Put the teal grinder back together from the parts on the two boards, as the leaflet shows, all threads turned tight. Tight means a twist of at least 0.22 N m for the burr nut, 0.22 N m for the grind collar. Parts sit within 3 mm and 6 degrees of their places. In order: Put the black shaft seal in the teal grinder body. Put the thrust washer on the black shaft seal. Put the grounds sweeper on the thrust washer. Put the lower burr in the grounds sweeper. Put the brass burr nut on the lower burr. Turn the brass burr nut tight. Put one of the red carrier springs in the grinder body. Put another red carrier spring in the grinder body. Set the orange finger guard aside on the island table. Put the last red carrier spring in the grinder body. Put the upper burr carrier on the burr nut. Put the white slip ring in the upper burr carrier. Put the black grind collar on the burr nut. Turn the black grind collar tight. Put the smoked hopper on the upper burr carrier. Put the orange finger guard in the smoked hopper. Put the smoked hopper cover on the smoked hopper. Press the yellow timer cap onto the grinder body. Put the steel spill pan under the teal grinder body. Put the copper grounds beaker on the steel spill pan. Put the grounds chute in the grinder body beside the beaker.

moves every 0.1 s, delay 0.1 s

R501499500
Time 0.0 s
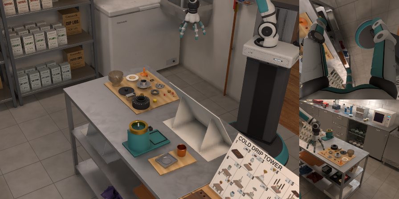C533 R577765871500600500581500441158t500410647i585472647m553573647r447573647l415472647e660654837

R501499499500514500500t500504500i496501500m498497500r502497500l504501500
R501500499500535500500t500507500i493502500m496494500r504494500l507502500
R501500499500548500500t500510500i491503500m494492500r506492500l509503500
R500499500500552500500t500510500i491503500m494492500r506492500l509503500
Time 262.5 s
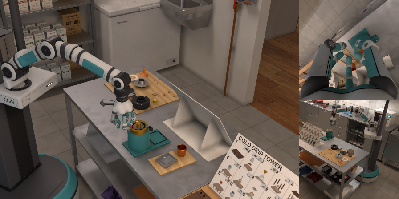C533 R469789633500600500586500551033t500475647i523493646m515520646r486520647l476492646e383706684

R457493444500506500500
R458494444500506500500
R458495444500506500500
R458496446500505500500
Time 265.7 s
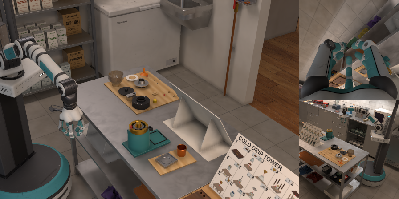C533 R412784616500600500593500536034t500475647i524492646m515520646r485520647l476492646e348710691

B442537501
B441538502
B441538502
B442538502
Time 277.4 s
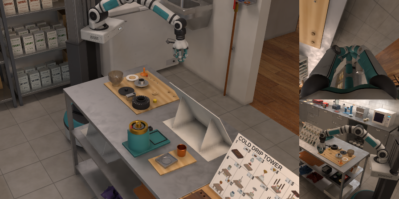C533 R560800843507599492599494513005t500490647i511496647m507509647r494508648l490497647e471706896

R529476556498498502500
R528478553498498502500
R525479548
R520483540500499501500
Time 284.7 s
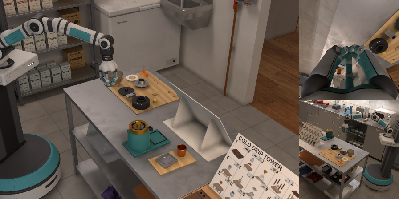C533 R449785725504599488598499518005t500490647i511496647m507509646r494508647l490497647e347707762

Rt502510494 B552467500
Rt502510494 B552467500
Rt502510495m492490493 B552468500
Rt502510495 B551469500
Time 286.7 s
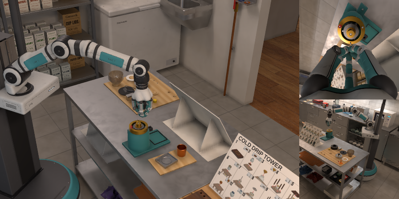C533 R496784653504599488598498518005t500490647i511496647m507509647r494508648l490496647e396707687

Rt502510494
Rt502510494
Rt502510494
Rt502510494
Rt502510494
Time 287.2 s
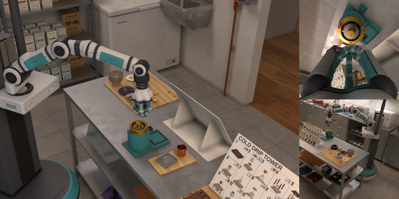C533 R496785653504599488598499518005t500490647i511496647m507509647r494508648l490496647e396707687

Rt502510495
Rt502510495
R500503498501500500500t502510495
R503508497503500501500t502510494l510504494
R506517495506500502500t502510494
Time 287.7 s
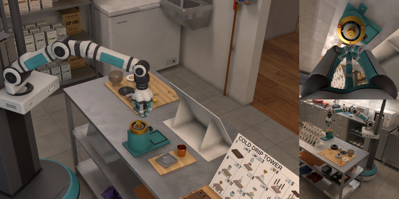C533 R496786653503599489598499518005t500490647i511496647m507509647r494508648l490496647e396708686

R508524493509500502500t502510494
R506524494508500502500t502510494
R502517497t502510494
R499508499t502510494
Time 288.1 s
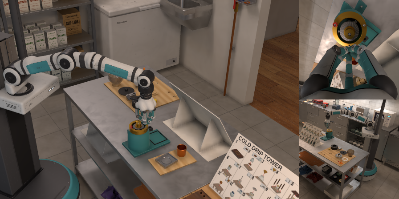C533 R500796651500600500598500518005t500490647i511496647m507509647r494508648l490497647e402722682

R498502500t502510494
R498500500t502510495m491490493l511503494
Rt502510495
Rt502510494
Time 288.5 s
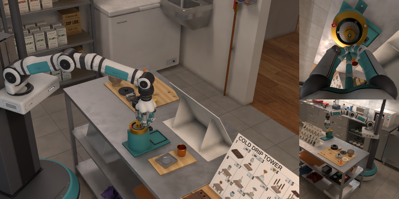C533 R500797651500600500598500518005t500490647i511496647m507509647r494508648l490496647e403723681

R499500499t502510494
R499502499t502510494
R499505499t502510494m492490492
R499507500t502510494
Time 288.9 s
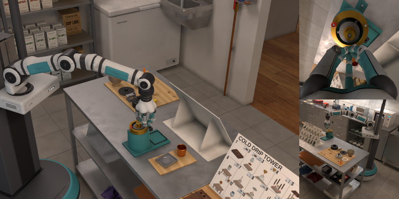C533 R500798651500600500598500518005t500490647i511496647m506509647r494508648l490496647e403723681

R499507500t502510494
R498505500t502510494m492490493
R498503499t502510494
Rt502510494
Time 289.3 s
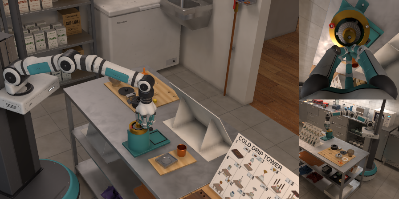C533 R500801651500600500598500518005t500490647i511496647m506509647r494508648l490496647e403724681

Rt502510494
Rt502510494
Rt502510495i486504492r509490492l510504494
Rt501505498i493502496m496495497r504495497l505502497
Rt500499500i499500500m500500501r500500501l500499500
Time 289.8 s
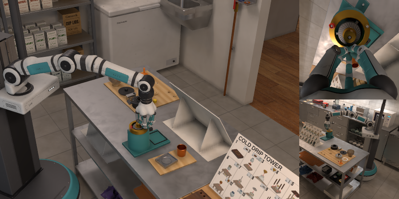C533 R500801651500600500598500518005t500489647i511496647m506509647r494508647l490496647e403724681

Ri501500500m500501500r500501500l499500500
Rr500501500l499500500
R499500500t500500499i501500499m500501499r499501499
Rt500499499m501501499r499501499l499500499
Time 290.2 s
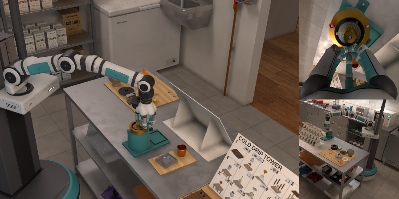C533 R500801651500600500598500518008t500488647i513496648m507510647r493509648l489496647e403725681

Rt500495499i505498499m503504499r497504499l495498499
Rt500494499i506498499r496505499
Rt500495500i504499500m502503500r497504500l496499500
Rt500499501i501500501
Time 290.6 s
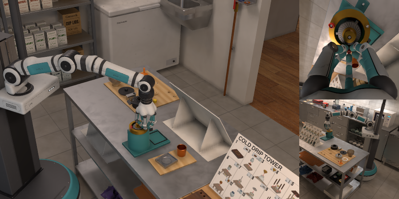C533 R500801651500600500598500518017t500482646i517494646m510513646r490513647l485494646e403725681

R498495500i499500500r500501500
R498489500t500500501i500501500m501501500r499501500l498500500
R498482503t500496500i504499500m503504501r497504500l495499501
R497476508t500492499i507498500m505506500r495506500l492498500
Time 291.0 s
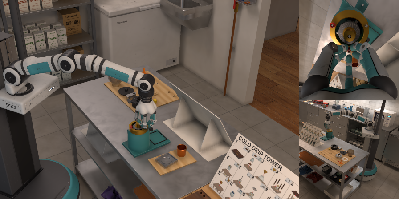C533 R500799651500600500598500518020t500482647i517495647m510515646r489514647l483494646e403724681

R496476522t500491499i509497500m506508500r495508500l491497500
R494479539
R493482551
R492486554
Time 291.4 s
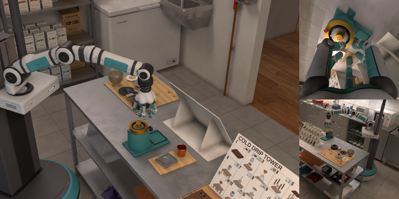C533 R499789663500600500598500518038t500473646i526492647m516522646r484522647l474492646e400715686

R493490549
R494491540
R495493528
R497495517
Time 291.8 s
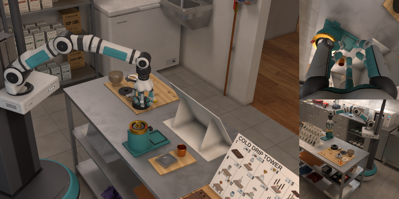C533 R496785683500600499598500518040t500472646i527492647m517523646r484523647l473491647e396705696

R498497508
R498498503
hold
hold
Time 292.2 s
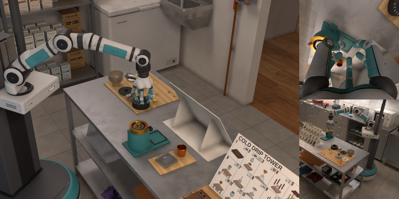C533 R496785687500600500598500518040t500472646i527492647m517523646r484523647l473491647e396704698

hold
B498501500
B494504500
B488509500
B481514500
